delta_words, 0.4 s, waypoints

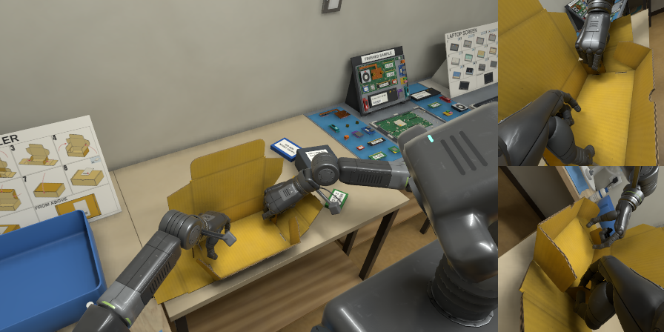R 86 754 665, -22 93 30, -87 -5 -49, 0, tips 17 37 106, 20 50 107, 6 45 62, -10 43 56, -22 41 51. L -56 746 558, 14 99 4, -32 9 -94, 45, tips 12 -5 121, 15 -86 123, 6 -44 74, -10 -40 66, -22 -39 60. Base. Camera 1566, 2 65 76, 100 -2 0

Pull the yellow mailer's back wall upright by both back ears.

R down 4 away 1 tipaway 0t503519488i504483485m500500501r500500499l501499500 L left 5 up 15 near 10 tipaway 1 ccw 14 tipright 10 close 1t501500500i500498500m500500500r500500501l500500500 B500500500
